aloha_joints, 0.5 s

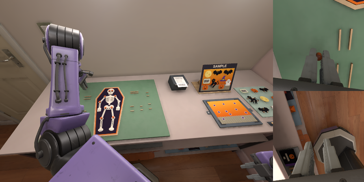R joints 152 67 21 127 -54 -84 -60, 400 -305 899, 0 0 -100, -78 -63 0, 22. L joints 137 29 -55 88 43 -56 54, 323 667 867, 0 1 -100, -90 -44 -1, 12. Torso joints 698. Base. Head 35 48. Camera 114 45 1413, 55 39 -74, 58 -82 0
[2.383, 0.501, -0.953, 1.542, 0.755, -0.971, 0.939, 0.13, 2.647, 1.167, 0.374, 2.209, -0.936, -1.474, -1.047, 0.23, 0.698, 0.000, 0.000, 0.000, 0.614, 0.836]

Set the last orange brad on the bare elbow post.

[2.465, 0.150, -0.759, 1.952, 0.787, -0.769, 0.981, 0.00, 2.648, 1.169, 0.374, 2.209, -0.936, -1.475, -1.048, 0.23, 0.698, 0.000, 0.000, -0.001, 0.614, 0.836]
